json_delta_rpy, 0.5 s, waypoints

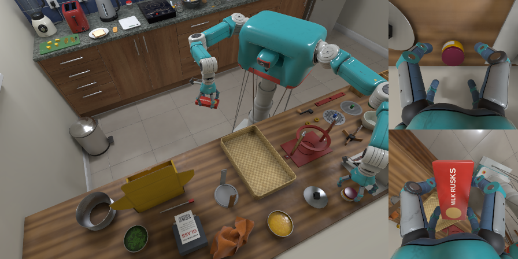R 550 -91 1066, 8 4 -100, -91 41 -6, 77, tips 0 -44 123, 45 0 123, 0 46 123, -43 0 123. L 466 671 938, 8 18 -98, -93 -34 -14, 98, tips 0 56 124, 55 0 123, 0 -55 123, -55 0 123. Base. Camera 1156 420 1870, -42 -44 -80, -66 75 -6

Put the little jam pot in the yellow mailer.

{"right": {"position": {"x": -0.3, "y": -0.2, "z": 0.4}, "grip": 0.50, "thumb": {"thumb_x": 0.0, "thumb_y": 9.6, "thumb_z": -1.1}, "index": {"index_x": -13.0, "index_y": -4.0, "index_z": -2.0}, "middle": {"middle_x": -1.0, "middle_y": -11.1, "middle_z": -1.0}, "ring": {"ring_x": 12.8, "ring_y": -4.0, "ring_z": -2.1}}, "left": {"position": {"x": 0.3, "y": 2.4, "z": -12.7}, "rotation": {"roll": 0.1, "pitch": 0.0, "yaw": 0.0}, "grip": 0.69, "thumb": {"thumb_x": 0.0, "thumb_y": -2.6, "thumb_z": -0.3}, "index": {"index_x": -3.9, "index_y": 0.0, "index_z": 0.3}, "middle": {"middle_x": 0.0, "middle_y": 3.9, "middle_z": 0.3}, "ring": {"ring_x": 3.9, "ring_y": 0.0, "ring_z": 0.3}}, "base": {"forward": 0.2, "left": 0.0, "turn_left": 0.0}}
